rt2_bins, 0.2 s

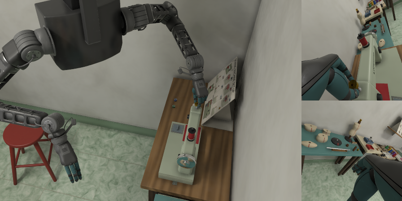R 373 -258 269, 0 0 -100, 100 -1 0, 96, tips 15 -12 123, 21 106 124, 4 106 125, -13 107 122. L 333 446 275, 3 0 -100, -98 21 -3, 10, tips 15 -29 124, 15 -63 126, 6 -44 64, -10 -42 57. Base. Camera 1165 -375 1355, -62 39 -68, 52 85 2

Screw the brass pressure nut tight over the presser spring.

0 128 128 128 128 128 128 0 128 128 128 128 128 128 128 128 128 128 128 128 128 128 128 130 129 79 255 128 130 128 128 127 128 128 128 128 128 127 127 128 128 128
